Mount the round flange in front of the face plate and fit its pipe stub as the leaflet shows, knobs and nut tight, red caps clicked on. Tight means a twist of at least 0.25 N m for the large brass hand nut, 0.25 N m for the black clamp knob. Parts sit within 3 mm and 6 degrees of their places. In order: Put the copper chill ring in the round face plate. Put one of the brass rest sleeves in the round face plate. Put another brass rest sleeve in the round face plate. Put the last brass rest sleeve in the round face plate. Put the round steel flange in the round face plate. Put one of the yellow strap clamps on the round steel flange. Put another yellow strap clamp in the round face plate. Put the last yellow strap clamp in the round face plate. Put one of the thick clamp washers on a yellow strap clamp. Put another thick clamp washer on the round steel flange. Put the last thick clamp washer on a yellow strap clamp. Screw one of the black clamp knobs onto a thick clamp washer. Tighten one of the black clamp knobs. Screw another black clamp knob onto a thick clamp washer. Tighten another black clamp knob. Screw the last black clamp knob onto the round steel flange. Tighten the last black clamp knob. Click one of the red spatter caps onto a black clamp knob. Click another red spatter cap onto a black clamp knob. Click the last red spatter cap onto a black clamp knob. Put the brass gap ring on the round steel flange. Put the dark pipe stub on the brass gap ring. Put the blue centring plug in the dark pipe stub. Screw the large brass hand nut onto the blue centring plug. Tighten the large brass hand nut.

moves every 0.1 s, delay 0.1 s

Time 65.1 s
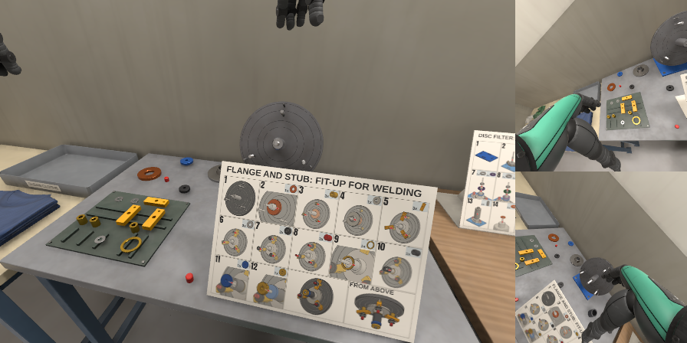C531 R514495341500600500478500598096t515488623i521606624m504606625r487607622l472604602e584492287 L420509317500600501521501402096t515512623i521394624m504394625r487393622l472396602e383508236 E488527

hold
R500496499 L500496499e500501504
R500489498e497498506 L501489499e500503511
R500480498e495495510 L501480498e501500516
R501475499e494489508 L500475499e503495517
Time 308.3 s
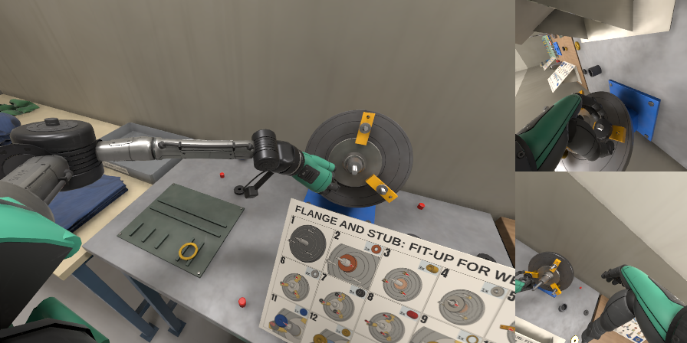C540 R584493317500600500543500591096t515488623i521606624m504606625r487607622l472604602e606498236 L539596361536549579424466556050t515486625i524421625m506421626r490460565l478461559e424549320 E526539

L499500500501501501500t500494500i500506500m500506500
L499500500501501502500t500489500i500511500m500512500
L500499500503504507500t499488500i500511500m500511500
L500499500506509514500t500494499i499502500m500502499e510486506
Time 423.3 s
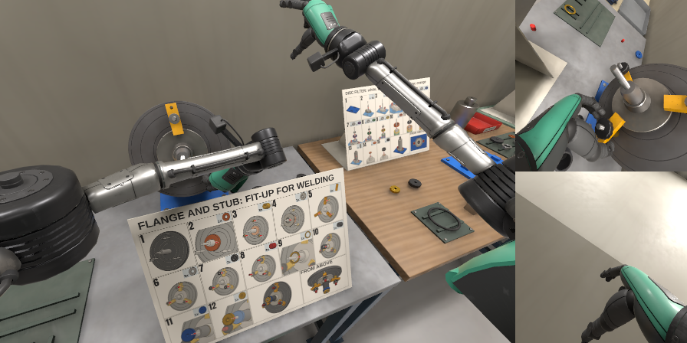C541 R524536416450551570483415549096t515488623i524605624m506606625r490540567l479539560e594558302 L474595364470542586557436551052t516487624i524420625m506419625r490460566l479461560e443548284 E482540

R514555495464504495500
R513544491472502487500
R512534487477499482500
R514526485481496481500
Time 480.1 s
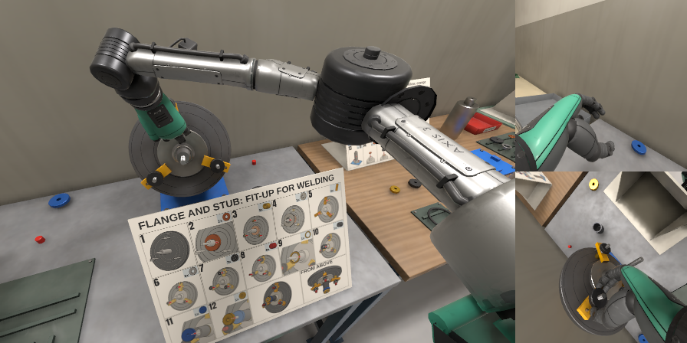C541 R451565371470544585543585471032t516525624i524572625m506572625r490541564l478539558e531527317 L340599313496551586590539481052t516487624i524420625m506419625r490460566l479461560e376539199 E482540

Rt503533487i497479494m499480493r500500497
Rr500500497l501501498
Rl500500498
Rr500500497l500500498
hold
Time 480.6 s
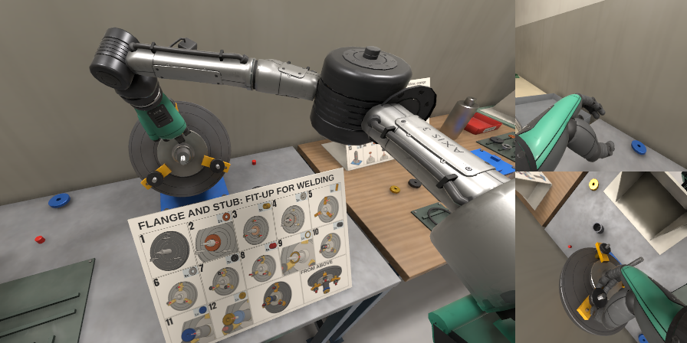C541 R451565371470544585543585471031t516525624i524571625m505571625r491540561l479540555e531527317 L340598313496551586590539481052t516487624i524420625m506419625r490460566l479461560e376539199 E482540

Rr500501497l500501498
hold
R501498500
Rr499501499l500501499
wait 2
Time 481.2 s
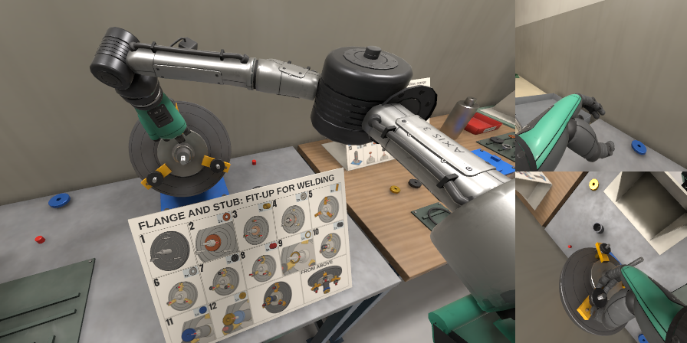C541 R451565371470544585543585471031t515525624i524571625m505571625r490542557l478541552e531527317 L340599313496551586590539481052t516487624i524420625m506419625r490460566l479461560e376539199 E482540

R502499500494509517500t502533487r500501499
R502499500488517534500
R502499500485521543500e537518509
R501499499486520541500t510533488i497482495
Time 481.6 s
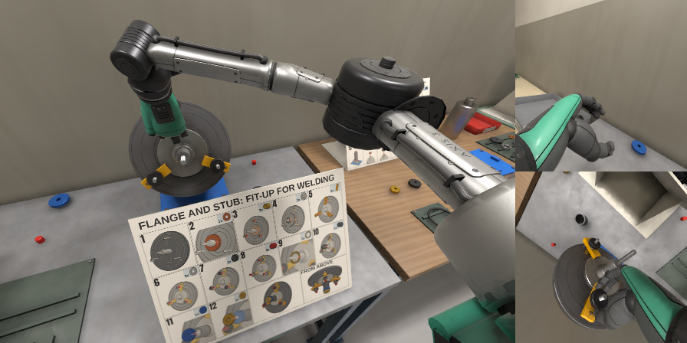C541 R452566371471544585502589455029t505526623i525569625m506572625r490543556l478542551e540532319 L340598313496551586590539481052t516487624i524420625m506419625r490460566l479461560e375539199 E482540

R499499499491512527500t516533488
R499498499497504511500
Rt520533488m499479492
hold
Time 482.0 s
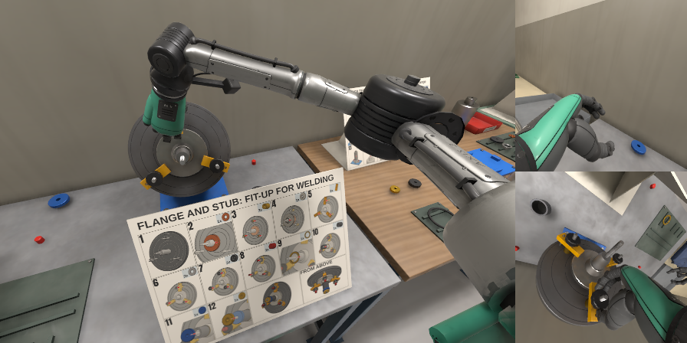C541 R452566371470544585477583449029t504526623i525568625m506572625r490543556l478542551e547536320 L340598313496551586590539481052t516487624i524420625m506419625r490460566l479461560e375539199 E482540

R498498499500501503500t521533488
R499498499496507514500
R499499499492512524500t520533487
R499498499493509520500
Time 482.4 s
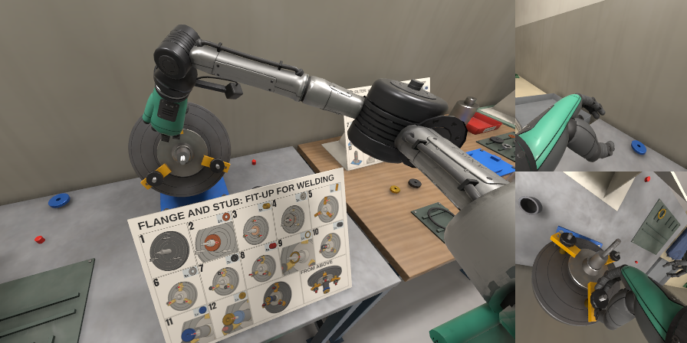C541 R452566371471544585464577448030t508526623i526568625m507572625r490543556l478542551e548537320 L340598313496551586590539481052t516487624i524420625m506419625r490460566l479461560e375539199 E482540

Rt520534487
R498498499500501503500
Rt521534486i495483494m498478491
R498498499500501502500
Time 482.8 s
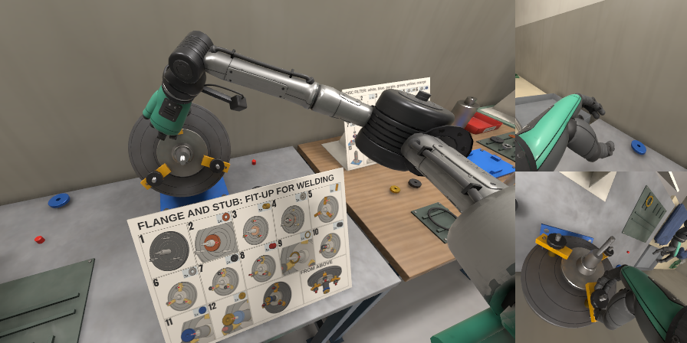C541 R452566371470544585453571447030t509525623i526568625m506572626r490543556l478542551e553541320 L340598313496551586590539481052t516487624i524420625m506419625r490460566l479461560e375539199 E482540

hold
E502500
E519500
E548500
